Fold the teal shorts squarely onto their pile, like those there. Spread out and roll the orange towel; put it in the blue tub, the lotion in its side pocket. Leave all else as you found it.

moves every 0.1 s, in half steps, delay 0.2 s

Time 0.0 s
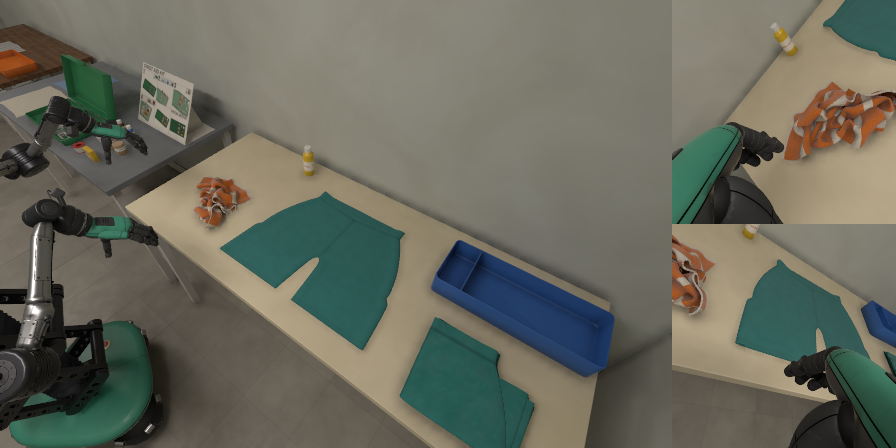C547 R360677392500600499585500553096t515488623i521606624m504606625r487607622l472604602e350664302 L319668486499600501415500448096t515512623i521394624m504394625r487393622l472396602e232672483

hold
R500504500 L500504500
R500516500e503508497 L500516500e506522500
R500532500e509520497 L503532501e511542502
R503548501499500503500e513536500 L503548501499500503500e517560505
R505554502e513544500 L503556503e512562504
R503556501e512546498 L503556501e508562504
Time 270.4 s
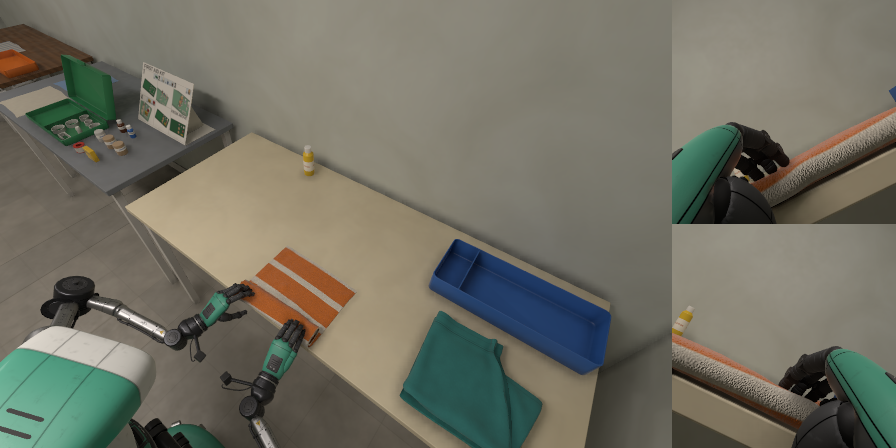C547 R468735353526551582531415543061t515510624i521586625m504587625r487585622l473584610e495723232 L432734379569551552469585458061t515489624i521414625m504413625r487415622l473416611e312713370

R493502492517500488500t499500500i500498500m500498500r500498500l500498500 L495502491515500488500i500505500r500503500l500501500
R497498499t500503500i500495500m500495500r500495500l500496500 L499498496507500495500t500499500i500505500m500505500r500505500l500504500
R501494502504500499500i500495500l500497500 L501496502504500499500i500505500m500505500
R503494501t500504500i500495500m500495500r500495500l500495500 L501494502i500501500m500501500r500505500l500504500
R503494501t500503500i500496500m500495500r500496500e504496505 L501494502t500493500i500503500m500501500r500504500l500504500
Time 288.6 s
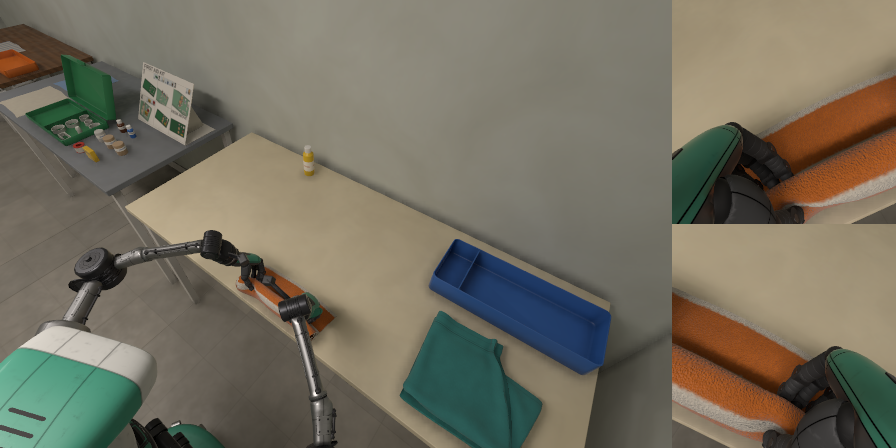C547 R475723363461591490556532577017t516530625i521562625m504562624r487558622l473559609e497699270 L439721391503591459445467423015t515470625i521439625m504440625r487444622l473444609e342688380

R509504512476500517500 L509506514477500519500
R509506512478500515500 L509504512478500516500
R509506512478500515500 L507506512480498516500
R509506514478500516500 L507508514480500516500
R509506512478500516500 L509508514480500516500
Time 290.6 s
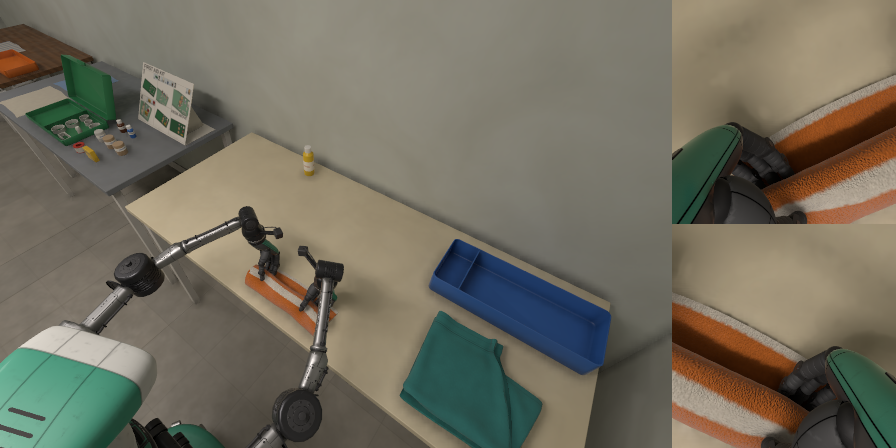C547 R483726373445577468547560565033t515523624i521571625m504571625r487570622l472572609e484693291 L447725401487577438454440435032t515476624i521430625m504430625r487430621l473429609e368687375

R510492516517500488500t500497500i500502500m500503500r500504500l500504500 L511492513517500488500t500503500i500497500
R505488509517500488500t500494500i500507500m500508500r500508500l500507500 L507488508517500488500t500507500i500492500m500491500r500491500l500491500
R501478504519500489500t500499501i500502500m500503500r500503500l500503500 L503478503517500488500t500501500i500497500m500497500r500497500l500497500
R499474498519500487500t500494501i500507500m500507500r500507500l500507500 L500472500517500488500t500506500i500494500m500494500r500494500l500494500
R499472496519500487500t500498500i500502500m500502500r500502500l500502500 L499472496518500485500t500502500i500498500m500498500r500498500l500498500
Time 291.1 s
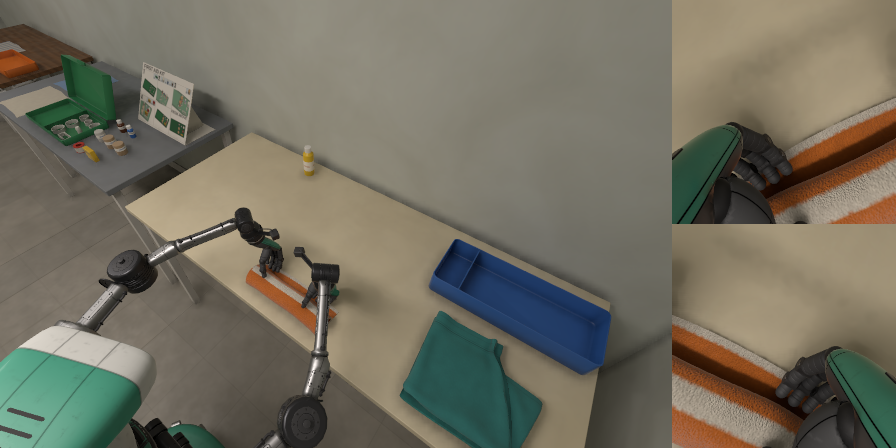C547 R485724377454587480552544573051t515514624i521579625m504580625r487580622l472582609e488693286 L449723405495587450448455427048t515485624i521422625m504422625r487421622l473419609e362685377

R494476489520500486500t500494500i500506500m500506500r500506500l501503500 L492476490520500484500t500507500i500493500m500493500r500493500l500493500
R487480481522500485500t500498500i500502500m500502500r500502500l500502500 L484480480522500484500t500502500i500498500m500498500r500498500l500498500
R483482476522500484500t500495500i500505500m500505500r501505500l500503500 L482480475522500484500t500506500i500494500m500494500r500494500l500495499
R482482475522500484500t500498500i500502500m500502500r501502500l500503500 L482482473522500484500t500502500i500498500m500498500r500498500l500499500
R482482475524500483500t500495500i500504500m500504500r500504500l500505499 L482482475522500484500t500506500i500494500m500494500r500494500l500498500
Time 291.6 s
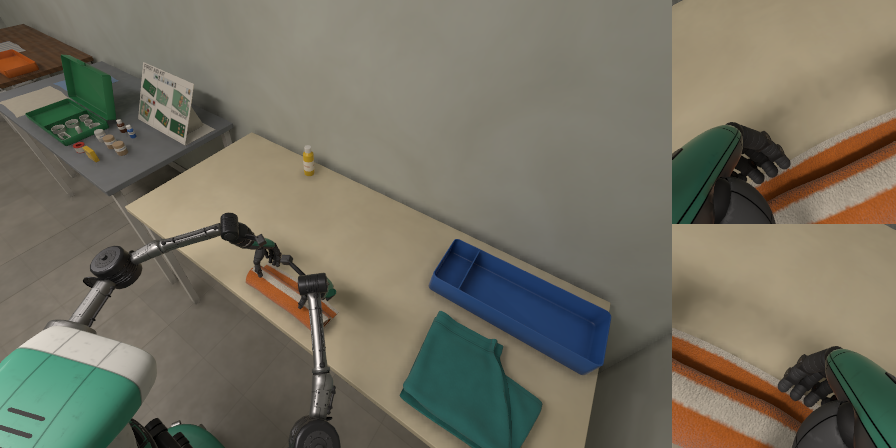C547 R483719375467594497557523579062t515508625i521585625m504585625r487586622l473587609e494695276 L448717402508594467444477421060t515490624i521416626m504416625r487415622l473413609e348685380

R482486475524500485500t500497500l500503499e522504449 L480486473524500483500t501502500i500498500m500498500r500498500l500499500
R479492471524500483500t500496500i500504500m500504500r500504500l500503499 L478492468524500483500t501505500i500495500m500495500r500495500l500495498
R474500465524500483500m500503500l500502499 L474500463524500483500t500502500i500498500m500498500r500498500l500497499
R473504461524500483500t500496500i500504500m500504500r500504499l500503499 L473504461524502483500t500505500i500496500m500496500r501496500l500495498
R474506463524500485500 L474504463524502483500e446506492
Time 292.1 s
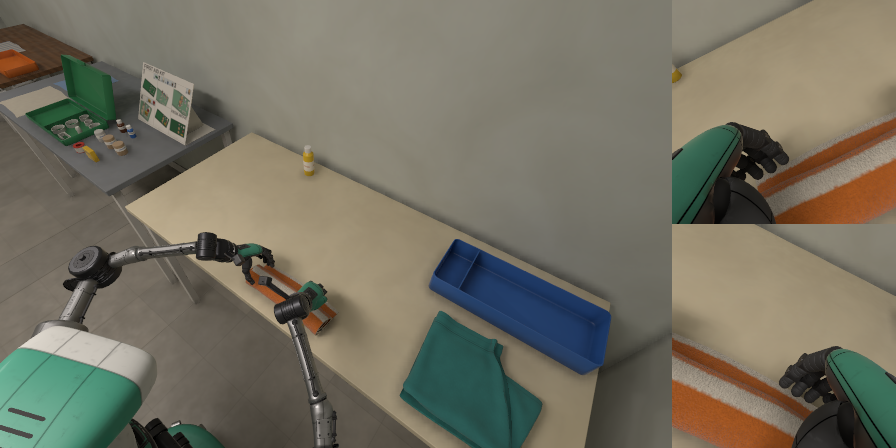C547 R479716368482597518559496581073t514503625i521591626m504591625r488591622l473592608e500698262 L443715395523597488443504418072t515496624i521409626m504409625r487409622l473409609e333687380

R483504476516500490500 L483502476515500488500r500498500
hold
hold
hold
hold
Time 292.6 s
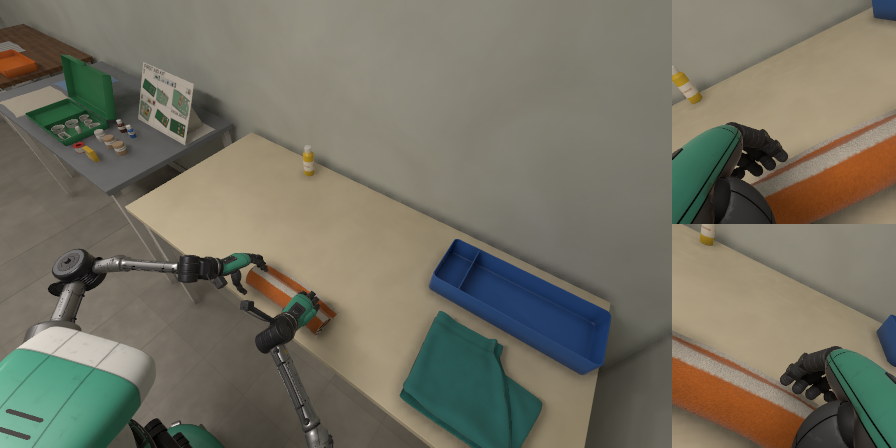C547 R475717363489595529558482580078t514500625i521593626m504593625r487594621l473595607e501700255 L439716391531595499443518420078t515500624i521407626m504407625r487407622l473406608e326688379

hold
R499496498
hold
hold
hold
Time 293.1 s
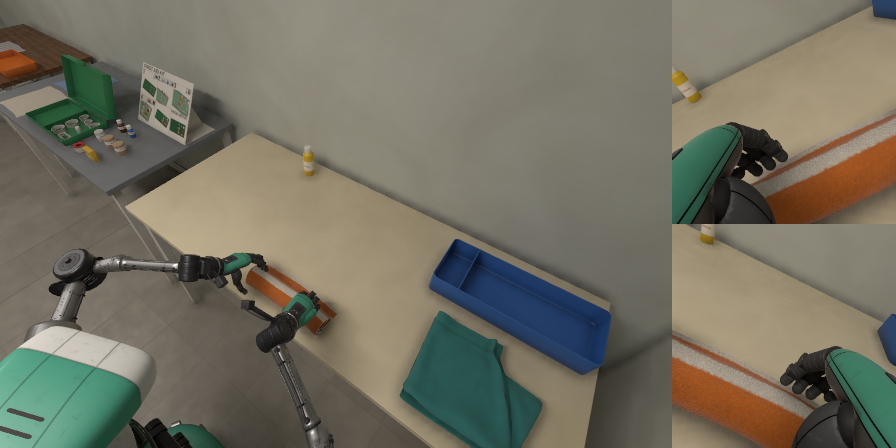C547 R475717363489595529558482580078t514500625i521593626m504593625r487594621l473595607e501700255 L439716391531595499443517420078t515500624i521407626m504407625r487407622l473406608e326688379

R497512499503500497500 L498512494503502497500
R495526498508498493500 L495526491506502494500
R494536496510498492500 L495534491508502493500
R496532495510500492500 L495532491510500492500
R499528496507500495500 L495530493509500495500
R499524498507500495500 L499526496507500495500
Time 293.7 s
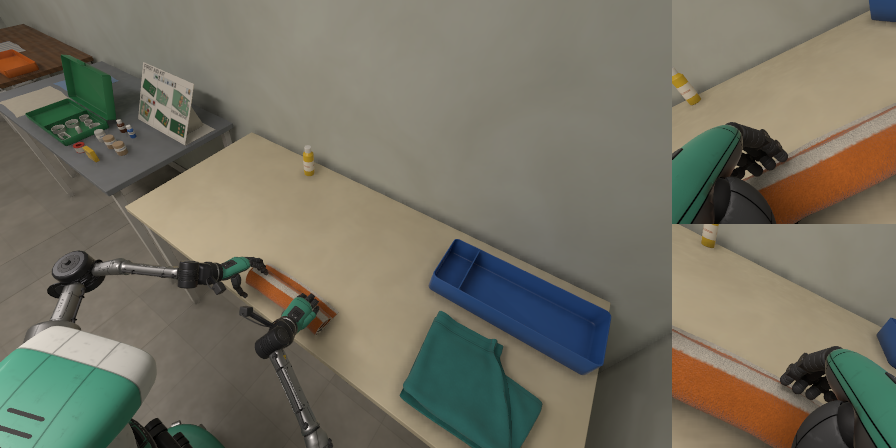C547 R475722363493594534556476579078t514500625i521593626m504593625r487594621l473595607e501703251 L439721390534594503443523421078t515500624i521407626m504407625r487407622l473406608e323691378

R499522498507500495500 L500522500507500495500
R497522497507500495500t501501500i500499500m500499500r500499500 L499522498507500495500t500499500l499499500
R495518491512500491500t501503500i499498500r500494500l500496502 L493518492512500491500
R491516486519500487500t500501500m500498500r500498501l500499500 L488516485519500487500i500501499m500501500r500501500
R487514481522500484500t500502500r500495501l500496501e500516470 L486514480522500484500t500499500r500502500e476516492
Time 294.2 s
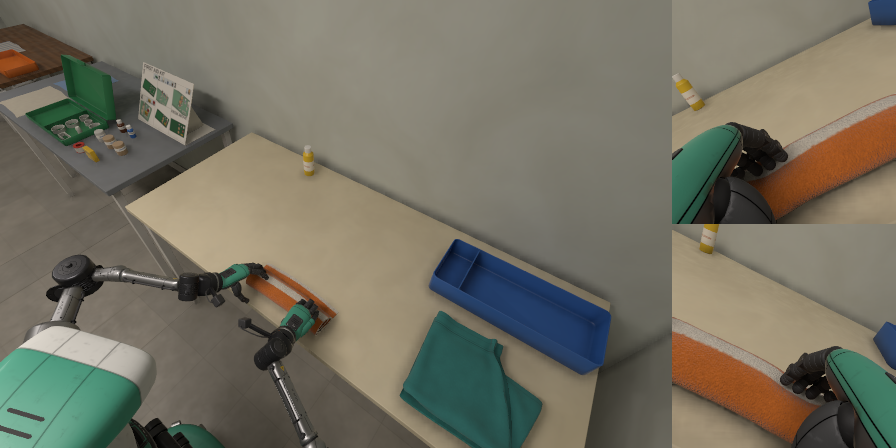C547 R475728363497592540555468577078t515501625i521593626m504594625r487594621l473595607e501707248 L439727389539592510445532423078t515500624i521407626m504407625r487406622l472406607e321695377

R485514482524500483500t500507500i500496500m500497500r500495500l500497501e498516471 L486514480524500483500t500498500i500502500m500502500r500503500l500501500
R485514482524500483500t500501500i500499500m500499500r500498500l500499501 L487514481524500483500m500503500
R487514481524500483500t500505500i500497500m500498500r500496500l500498501 L487514481522500484500t500498500i500502500m500503500r500503500
R487514481524500483500t500498500i500499500r500501500l500502499 L487514481524500483500m500503500r500504500l501503501
R489512483524500483500t500499500i500498500m500497500r500499500l500501500 L488512483524500483500t500498500i500502500m500503500l500502501
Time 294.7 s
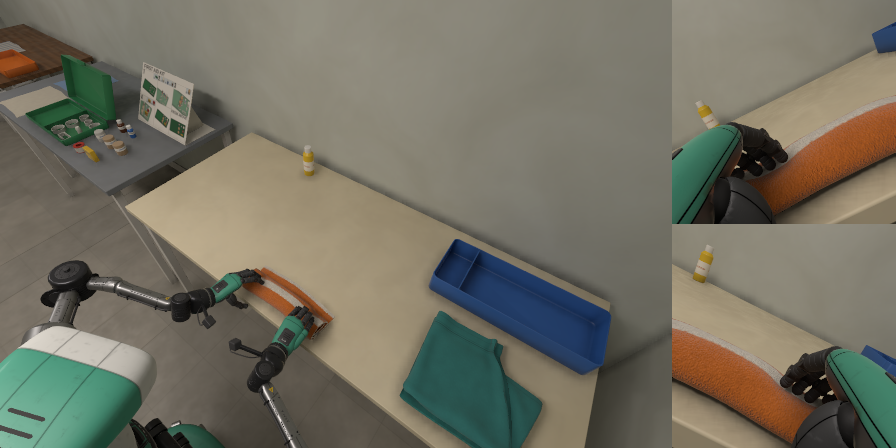C547 R472730359510581558548445568071t515505625i521591625m504592625r488590622l473591609e500712240 L436729386552581528451555432074t515498624i521409625m504408625r487407621l472407607e315700375

R490512484525500482500t500502500i500498500m500499500r500496500l500498500 L490512484524500483500
R491512486525500482500t500508500i500496500m500498500l500496501 L490512484523500481500t500497500i500503500m500503500r500504500l500501501
R488512485525500482500t500499500i500499500m500499500r500498500l500499501 L490512484525500480500t500494500i500504500m500501500r500508500l500506501
R488512485525500482500t500503500i500496500m500497500r500495500l500497500e490522489 L488512485525500482500t500497500m500502500r500503500l500503501
R488510485525500482500t500499500i500497500r500498500l500499500e490520491 L490510484525500482500t500497500m500501500r500505500l500504500
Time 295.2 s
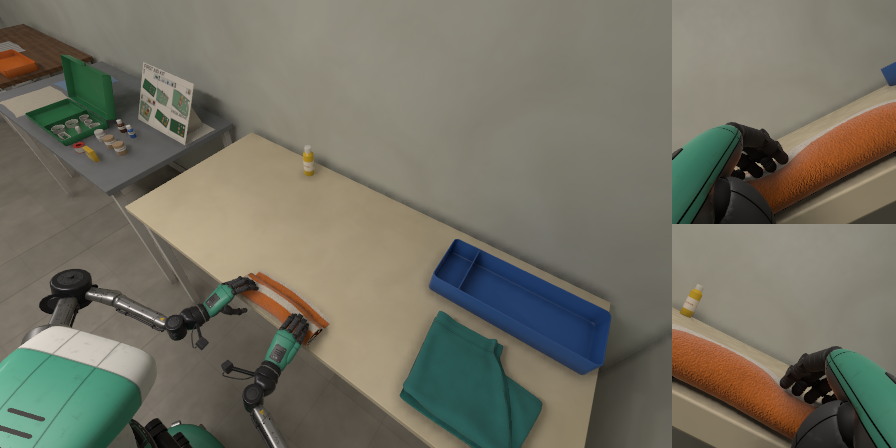C547 R470732355522564574538425554065t515510625i521588625m504590625r488588622l473588609e497718235 L433731382563564544461575446069t515495624i521412625m504411625r487410621l472409609e312707372

R491508486525502482500i500499500m500499500r500496500l500498500e491520493 L490510484525500480500t500493500i500505500m500503500r500506500l500502499
R491508486525502482500t500505500i500497500m500498500r500496500l500498500 L490508484525500480500t500498500i500503500m500505500r500503500l499499499
R491508486524500483500t500503500i500495500m500495500r500495500l500496500 L489508487524500483500t500497500i500503500m500501500r500505500l499500498e508516497
R493504492517500489500t500503500 L493504492515500488500t500493500i500505500m500502500r500505500l499501498
R497498499t500503500i500495500m500495500r500495500l500497500 L499498498507500495500t500497500m500505500l500497498
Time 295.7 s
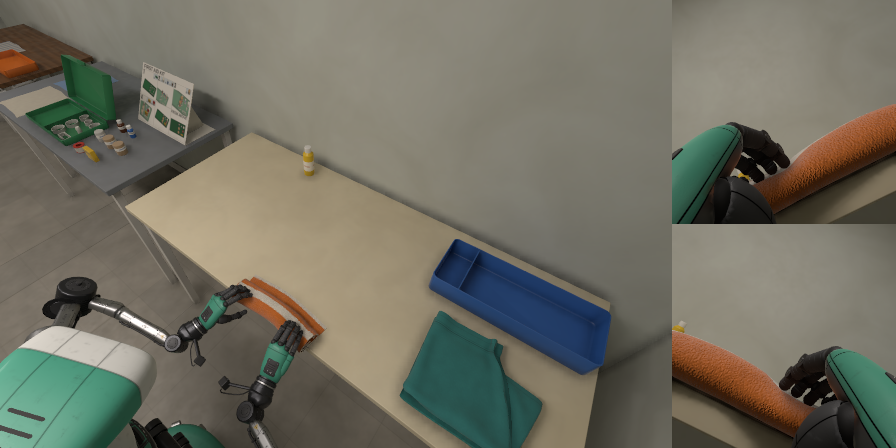C547 R467734352530541586524410535061t515511625i521586625m504588625r488585622l473585609e495723233 L431732379572542556475590465058t515488624i521416625m504414625r487415621l473418611e313713371

R501496502502500499500i500495500m500495500 L503496501502500499500i500504500r500504500l500501499
R503494501502500499500t500503500i500495500m500495500r500495500l500496500 L501494502502500499500t499498500i500505500m500505500r500505500l500504500
R502494499t500503500i500495500m500495500r500496500 L501494502501500497500m500505500r500505500
R503494501502500499500t500504500i500495500m500495500r500495500l500495500 L501494502t500496500i500505500m500505500r500505500l500505500
R501494502t500504500i500495500m500495500r500495500 L501494502502500499500t500497500m500505500r500505500
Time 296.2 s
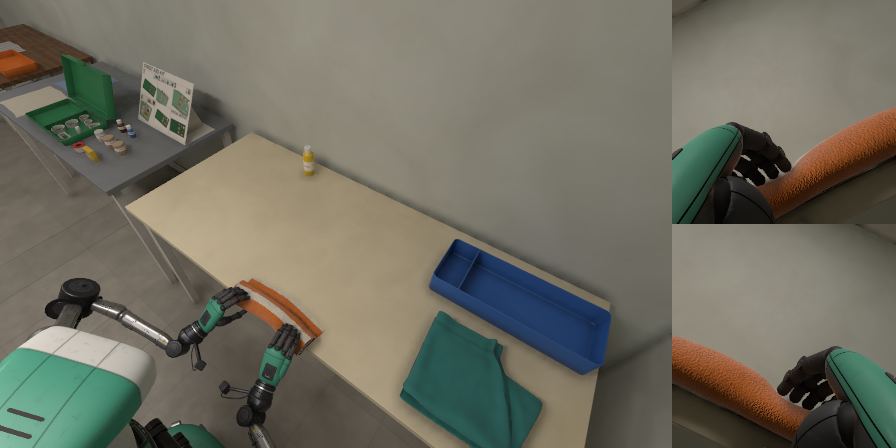C547 R467733352532535588521407529050t515515625i521579625m504580625r488579622l473580609e495724233 L431732378573535558478593471048t515484624i521422625m504420625r487421622l473420609e313713371

R501494502501500497500t500504500i500495500m500495500r500495500l500495500 L501494502502500499500t500497500i500505500m500505500r500505500l500505500
R500494500t500505500i500495500m500494500r500496500 L501494502t500497500m500505500r500505500
R503494501502500499500t500503499i500498499m500499499r500495500l500495500 L503494501502500499500t500499500i500501500m500501500r500506500l500504500
R503494501t500508498i500496499m500497499r500494500l500495500 L503494501t500494499i500503499m500502499r500506500l500504500
R501492502t500512497i500493499m500496499r500494500 L501492502500500500500t501490498i500505499m500503499
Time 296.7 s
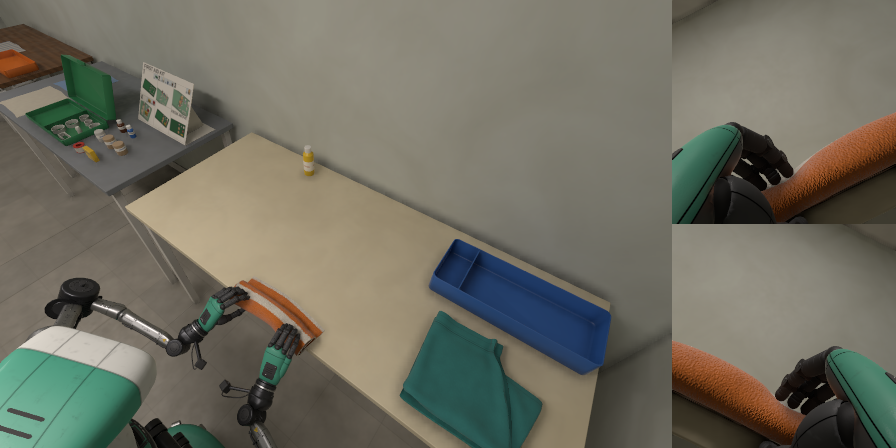C547 R467731352532534589520406528037t515521625i521573625m504573626r488573622l473574609e495724233 L431730379574534558479594472037t515479624i521428625m504427625r487427622l473426609e313713371

R501492502498500501500 L501492502t501490498i500505499
R501492502l500498500 L501490502498500501500t501492499i500504500m500503500r500503499l500502500
R503492501498500501500t500506499i500496499m500497499r500497499l500498500 L503490501i500504500m500503500r500504499l500503500
R503490501 L503490501498500501500t500495500
R501490502499500503500i500496499l500498500 L501492502498500501500t500494499i500505499m500504499r500504500l500503500
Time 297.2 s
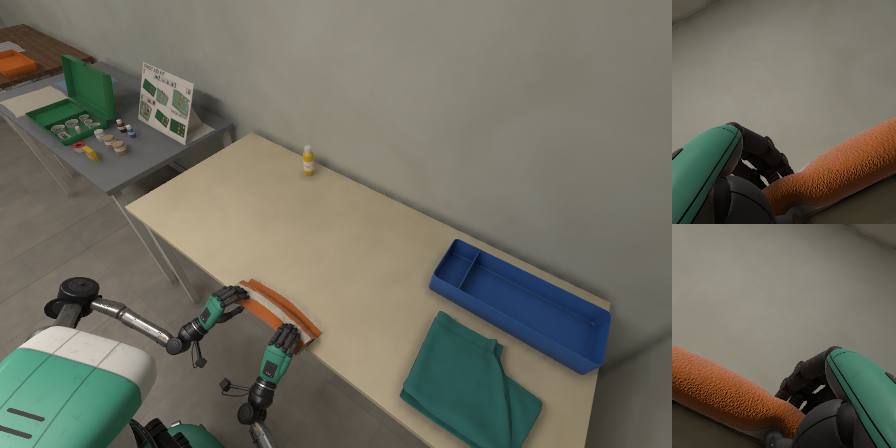C547 R467729353532534588520406529024t516530623i520568625m504570625r488568622l473569609e495723233 L431728379574535558479593471024t516470623i521432625m504430625r487431622l473431609e313712371

R500490500497500503500t500505499m500498500r500497500 L500492500496500501500r500504500l500503500
R500492500 L500492500497500503500t500494498i500505499m500504499r500504500
R500492500496500501500i500497500l500499500 L500492500497500503500l500502500
R500494500495500504500t499505499i500496500m500498500l500498500 L500492500495500504500m500503500r500503499
R500492500r500498500 L500494500t499493499
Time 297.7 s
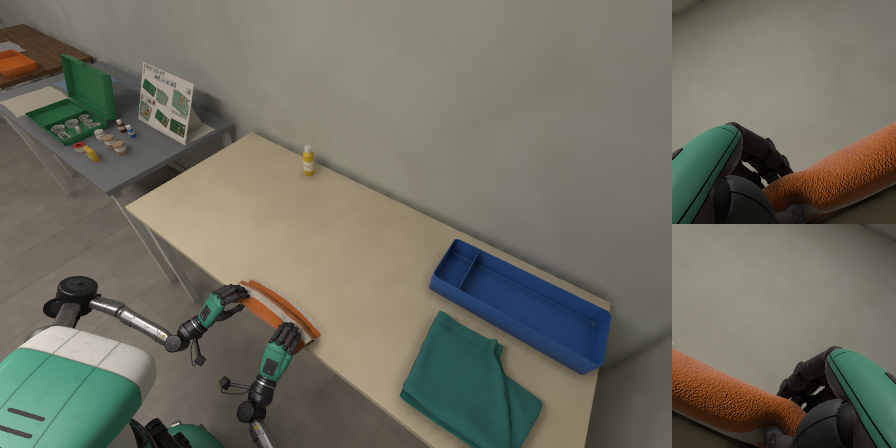C547 R468728353531537588522407531020t516532623i520566624m504568624r488565622l473567609e496722233 L432726379573537557477592469020t517469623i521435625m504433625r487435622l473435609e313711371

R500494500498500501500t500506499i500496499m500497500r500497500
Rt500507498i500496499l500498500 L498498501i499504499r501503500l500501500
Ri500495499r500497499 Lt499492498i499505499m500503499l500502500
Rm501497499 L500498500r500503500
R499498498498500501500 L500498500498500501500m500503499
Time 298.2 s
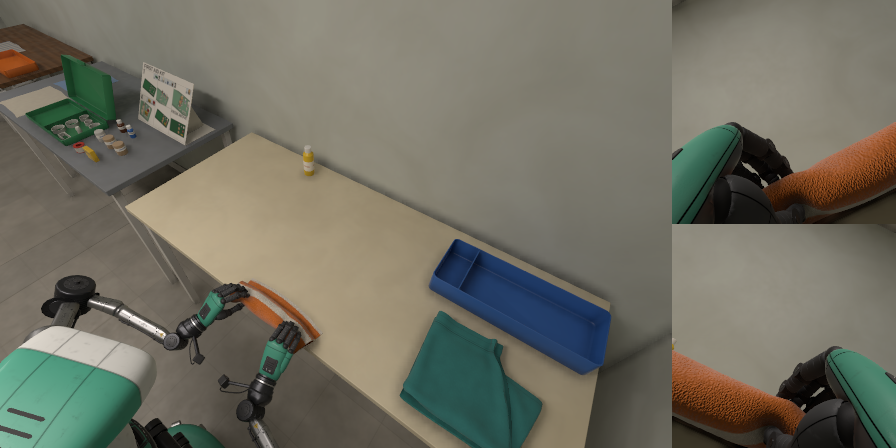C547 R468727353531539587523409533018t517532623i520565625m504566625r488564622l473564609e496721233 L432725380573539556476591467019t517469624i521436625m504434625r487437622l473436609e312710371

R501494502488500509500 L501492504488498509500i500505499r500503499
R503488503477500519500 L504486505476498515500
R504484505471500521500t499507498r500498500 L506484504471498519500m500503499
R504488505471500521500e515470512 L505488507471500521500t499491497l500501500
R505490507473500518500l499499500e514470516 L505488509473500520500e501468508
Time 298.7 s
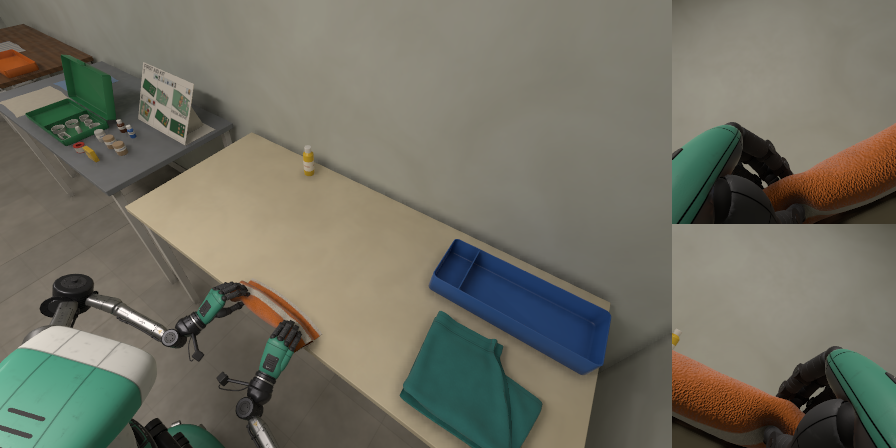C547 R468726353527551582531415543017t517532623i520564625m504565625r488563622l473563609e497718233 L432724380569550552470585457018t517469624i521437625m504435625r487438622l473438609e312707372

R507490508473500518500i500496499 L505488509475500520500t499491498i500504499e505468509
R507488508473500520500 L507488508475500520500
R507490508473500520500 L506490511473500520500
R505490509473500518500t500508498 L506490511473500518500i500504499m500503500r500502500
R506490511473500518500r500498499 L506490511473500518500t500491497i500505499r500503500l500501500
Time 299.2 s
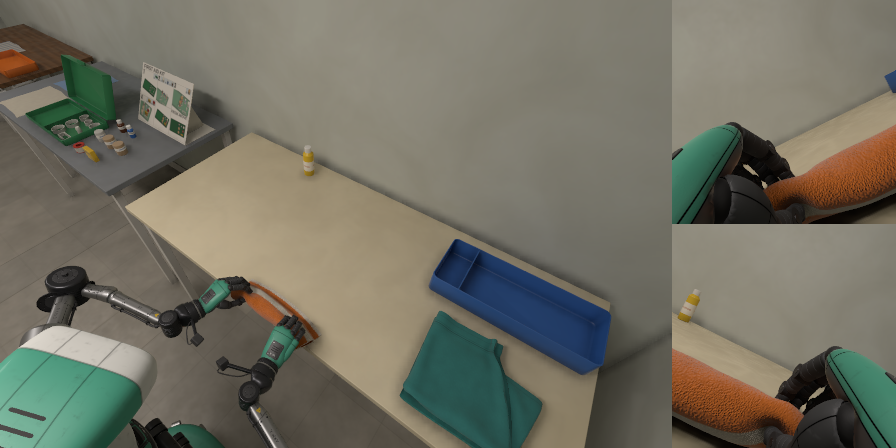C547 R469724355516572567544434561017t516532623i521563625m504565624r487562622l472563609e500711238 L434723382558572537456566439017t516469624i521438625m504436624r487439622l473439609e313700374

R508492510471500521500 L509492512471500521500
R510492511470500522500m500498500 L509492514470500524500t500490497m501503499
R511492513468500522500i500496499 L510492516468500524500
R509494514468500524500e504474539 L510494516468498522500e531472510
R509494514468500524500t500508498r500498500l500499500 L510494516468498522500
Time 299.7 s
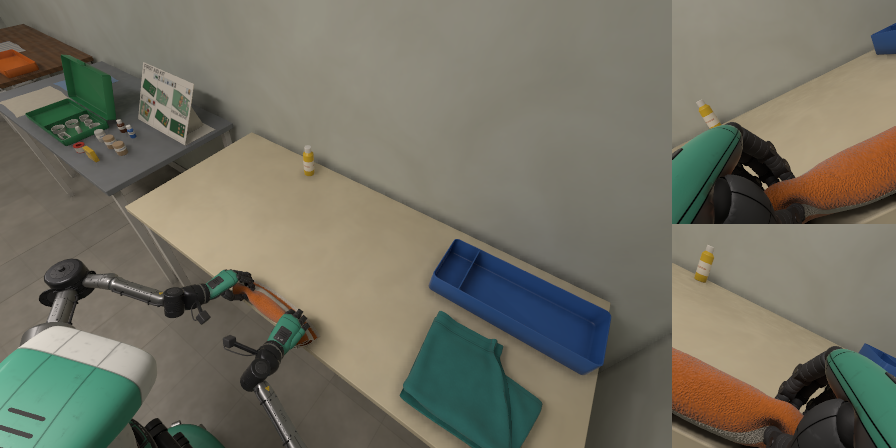C547 R471723357502589546553460575016t517532623i521563624m504564625r487562622l472563609e501706246 L435721384543589516446540425015t516468624i521439624m504437625r487440622l473440609e318694376

R511494513468500522500 L511494513468500522500
R510494516468500522500 L512494515468500522500
R510496516470500522500t500509498m500498500 L510496516470500524500
R510496516470500522500 L510500516470500524500i500504499
R512498515468500522500i500496499 L512500517470500522500
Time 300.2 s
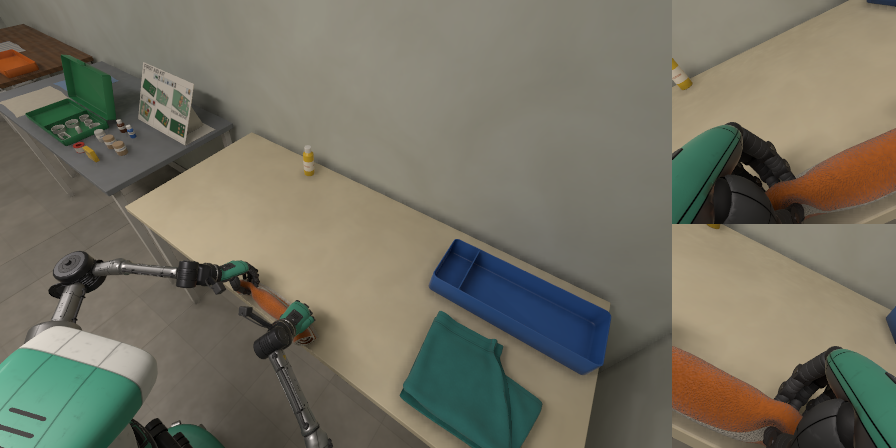C547 R473722360482596519558495581016t516532624i521563624m504564625r487561622l472562609e501701257 L437721387524596489442505419015t516468624i521439624m504437625r487440622l473440609e328689379

R512500517468500522500t500510497i500495499m500498499r500498500l500499500 L512502517468498522500l500501500
R512502517470500522500 L511502517468498524500e556486503
R512502517470500522500 L511502517470500524500
R512502515470500522500r500498499 L511504517471500521500r500502499
R509504514471500521500 L512506515473500520500
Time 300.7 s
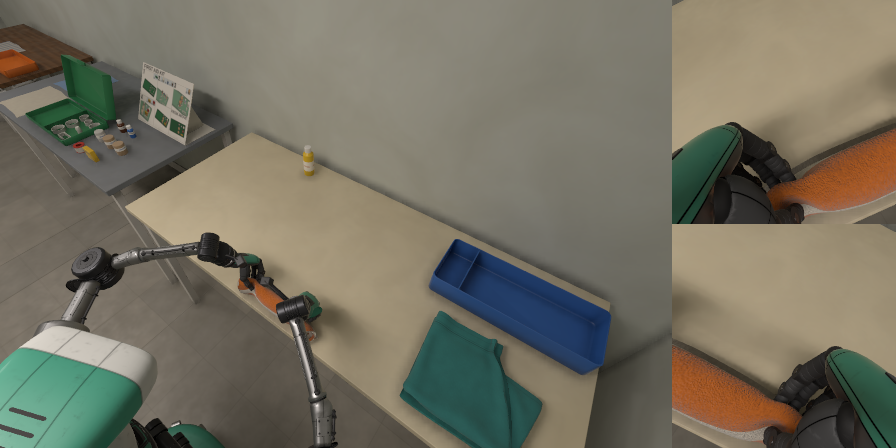C547 R475722363463593492556529578015t516532624i521562624m505563624r487560622l472561609e497698270 L439721390505592462445471422014t516468624i521440624m504438624r487440622l473440609e342687380

R509506514475500518500 L509506514477500519500
R509506514478500515500 L509506512478500516500
R509506512480500514500 L507506512478498516500
R509506512478502516500 L509508512478498516500
R509506512478502515500 L509506512480500516500
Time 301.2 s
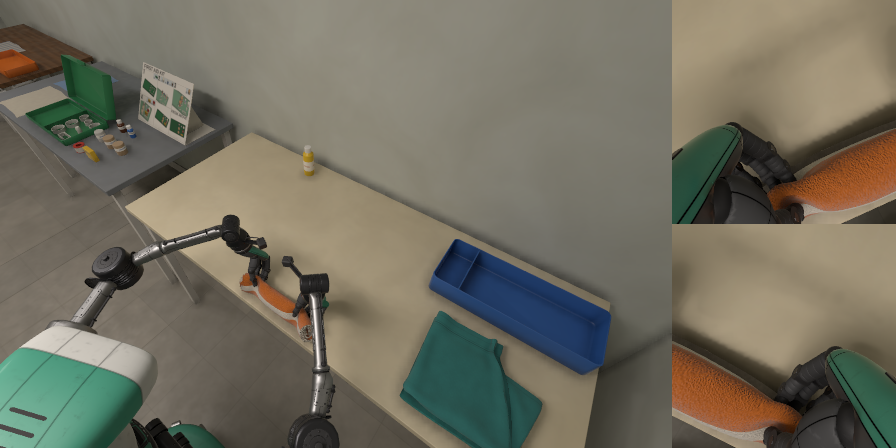C547 R477723366448581472549555568015t516532624i521562624m504562624r487560622l472561609e490695283 L441722393490581442451445432014t516468624i521440624m504438624r487441622l473441609e356687378

R508506510484500510500 L509508512485500512500
R508506510493500505500 L506506511492500507500
R508506510497500503500 L505506509497500503500
R508506510496500501500 L507506508499500503500
R506504511 L508506510500500500500
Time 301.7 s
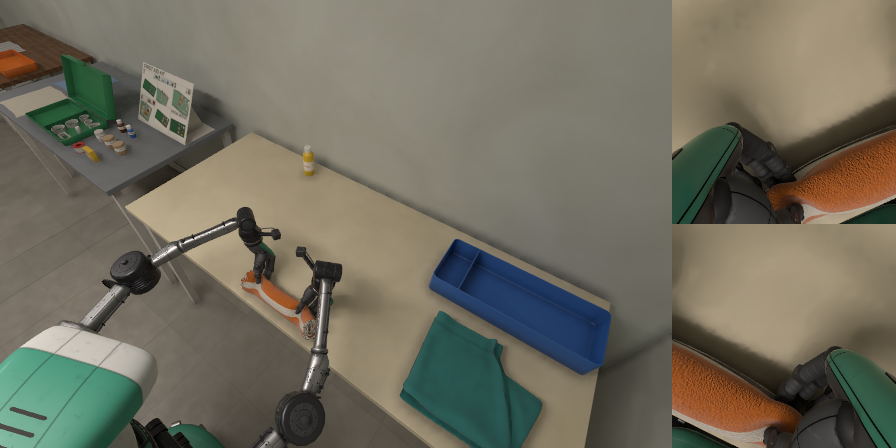C547 R479725369441571462543568559014t516533624i521562624m504562624r487560622l472561609e484693291 L443723396482570431458431441013t516467624i521440624m504438624r487441622l473441609e368686375

R508502510503500497500 L508504510503500497500
R507500508507500495500t500507498i500497499m500499500r501500500l500501500 L506500511505500496500t500493498i500502500r501500500l499498500
R507500508507500495500t499500499i500501500m500501500r500504500l500505500 L505500509507500495500t499500500i500498501m500499501r501496500l499495500
R505502509507500495500t499492501i500507501m500507501r500510500l500510500 L508500510507500495500t499508501i500491501m500493501r500490500l499488500
R506502511507500495500t499495501i500503501m500503501r500505500l500506500 L506502511507500495500t499504500i500496500m499497500r500494500l500494500
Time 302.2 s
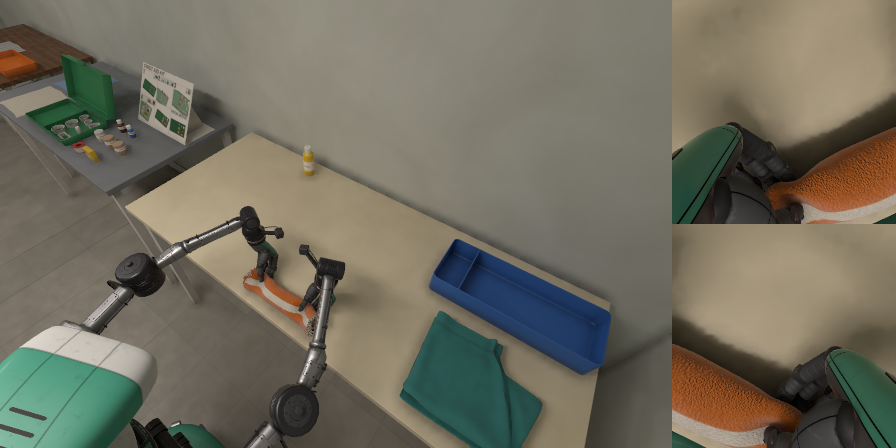C547 R481726371442572462544567560015t516533624i521563625m504563625r487560622l472561609e482692293 L445724398483572432457433440014t516467624i521439625m504438625r487441622l472439609e370686374

R508500510507500495500t499491500i500507500m499507500r500508500l500508500 L506500511505500496500t499509501i500492500m499493500r500492500l501492500
R508498510507500495500t499496500i500502500m500501500r500501500l500502500 L507500508507500495500t500504500i500499500m500499500r500499500l501499500
R508498510508500493500t499491500i500506500m500505500r500506500l500506500e506494494 L510498511510500492500t500509500i500494500m500495500r500494500l500494500
R509498514514500491500t500497500i500501500m500501500r500502500l500502500e510496488 L509498514514500491500t500504500i500499500m500499500r500499500l500498500
R510498516516500490500t500495500i500506500m500507500r500507500l500507500e513502484 L510498516515500488500t500508500i500494500m500494500r500494500l500493500
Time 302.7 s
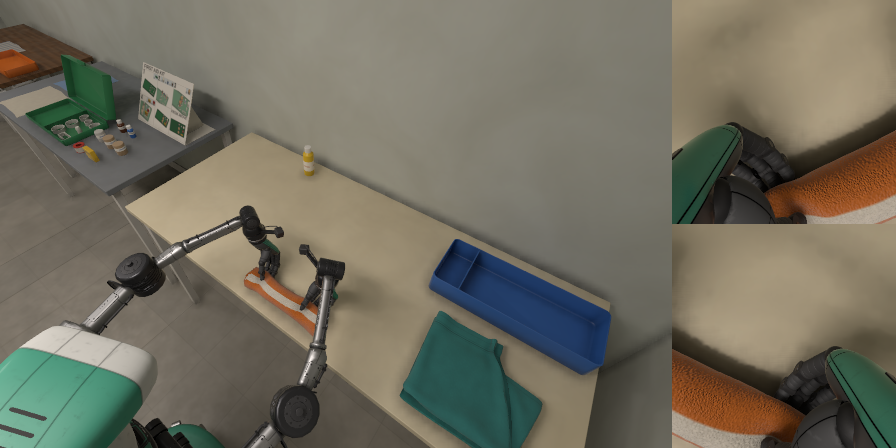C547 R483726374445576467546561564033t515522624i521571626m504570625r487570622l472572609e482691293 L447725401486576437454438436031t515477625i521431625m504431625r487431622l473429609e370686374

R509498514516502490500t500501500i500501500m500502500r500502500l500502500e515506484 L509496514517500488500t500501500i500498500m500497500r500498500l500498500e477494508
R507490508517502488500t500496500i500506500m500506500r500506500l500507500 L507490508517500488500t501504500i500493500m500493500r500493500l500493500
R503476503519500487500t501500500i500501500m500501500r500501500l500501500 L503474503517500488500t501499500i500497500m500498500r500497500l500498500
R500472500519500487500t500494500i500506500m500506500r500506500l500506500 L499472498517500488500t500504500i500493500m500493500r500493500l500494500
R497472499517500488500t500499500i500501500m500501500r500501500l500501500 L499472498519500487500t500501500i500498500m500499500r500498500l500499500
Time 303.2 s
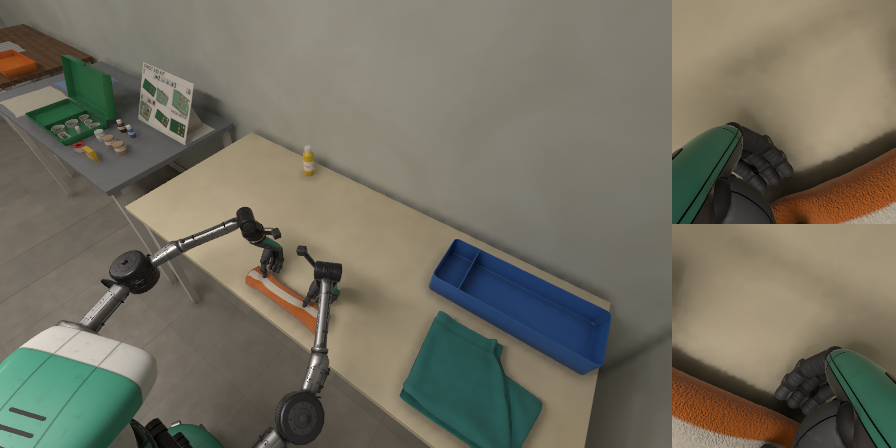C547 R486725378453585478552547572045t515517625i521577626m504577626r487577622l472580609e487692287 L450724405494585448449453428046t515485625i521424626m504423625r487423622l473421609e363685377

R496476495519500487500t500494500i500506500m500506500r500506499l500506500 L496476495520500484500t500506500i500494500m500494500r500494500l500495500
R495480491522500485500t500499500i500501500m500501500r500501499l500502500 L493480492522500484500t500501500i500499500m500499500r500499500l500497500
R493484488524500483500t500494500i500506500m500506500r500506500l500506500 L491482488522500484500t500506500i500494500m500494500r500494500l500494500
R491484486524500483500t500498500i500502500m500501500r500502500l500501500 L491482486522500484500t500502500i500498500m500498500r500498500l500499500
R491484486524500483500t500493500i500507500m500506500r500507500l501502500 L491484486524500483500t500507500i500494500m500493500r500493500l500496499
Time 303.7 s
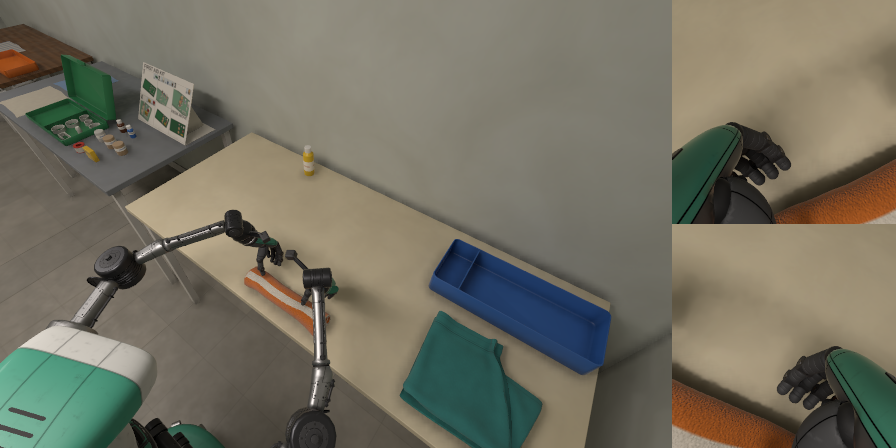C547 R485719377464593494556526578055t515512625i521582626m504582626r487582621l472585610e493694278 L449718405506593465444474421056t515488625i521418626m504418625r487417622l473415609e351684379

R491484486524500483500t500498500i500502500m500502500r500502500 L491486486524500483500t500502500i500498500m500498500r500498500l500499500
R491492486524500483500t500493500i500506500m500507500r500506500l500508497 L491492486524500483500t500507500i500494500m500494500r500494500l500496499
R489500487524500483500t500497500i500502500m500503500r500502500l499505498 L488500485523500481500t500503500i500497500m500498500r500498500l500498499e451504501
R488506485524500483500t500492500i500507500m500508500r500507500l499508497e515512454 L488504485523500481500t500507500i500493500m500493500r500493500l500493497
R488504485524500485500t500489500i500511500m500511500r500511500l500507497e513510455 L490504484524500483500t500511500i500489500m500489500r500489500l499490496
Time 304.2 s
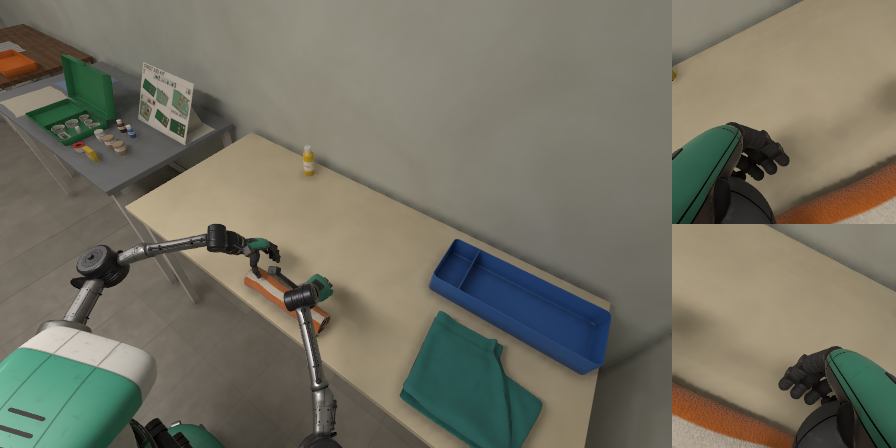C547 R484716375480597515559500581070t515505625i521589626m504589626r487590622l473590609e498697267 L448715402521597486442500418070t515496625i521411626m504411626r487410622l473410609e339686380

R494500489517500489500l500508497 L494502489515502488500l499490496
Ri500505499l499507497 L498502494l499493497
L500500500500500500500
L500500500
hold
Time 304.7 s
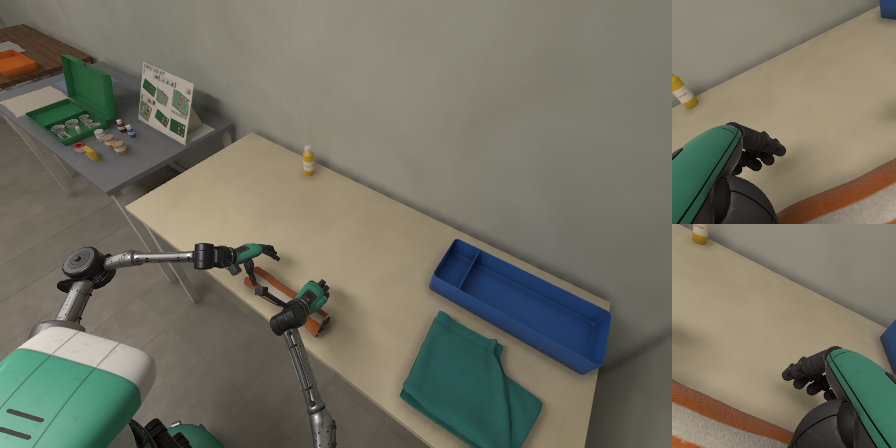C547 R482717373489595529558483580092t515493625i521600626m504600626r487601622l473599605e500698261 L446716400531595498443517420093t515507624i521399626m504399626r487399622l472400605e333687380

hold
R497502492498498501500t500498500i500502500m500503500r500503500l500502499 L497502491t500502500i500498500m500497500r500498500l500499499
R495504487t501497499i500503500m500504500r500504500 L495506485498500501500t500503499i500497499m500496500r500496500l500498499
R496506484497500503500t501496499i500503499m500504500r501504500l500502499 L493506481496500501500t500503499i500497499m500496500l500497498
R497506486497500503500 L493506481495500504500
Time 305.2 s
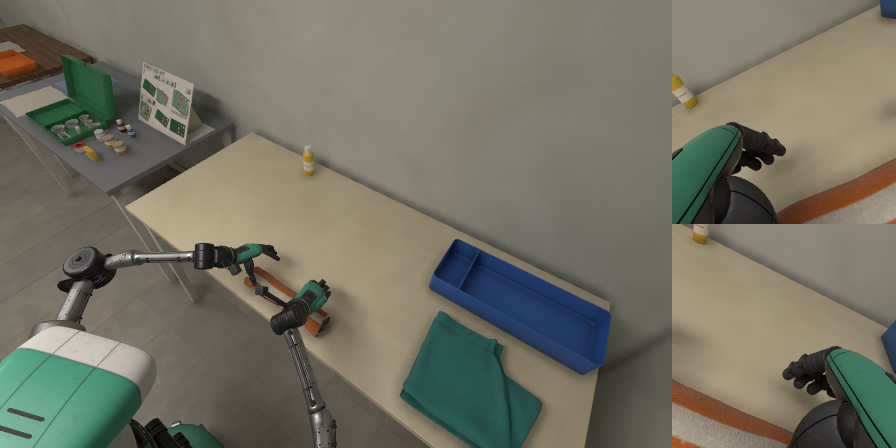C547 R482718372488595528557484580096t515491624i521603625m504602626r487603622l472602604e500699260 L446716399530595498443517420096t515509624i521397625m504398626r487397622l472400604e332687380

R498514490497500503500r500501500 L495514487
R498524494496500501500 L498524494496500501500
R499528498496500501500i500503499 L500528500496500501500
R498528501497500503500 L500528500
R500526500497500503500 L499528498497500503500
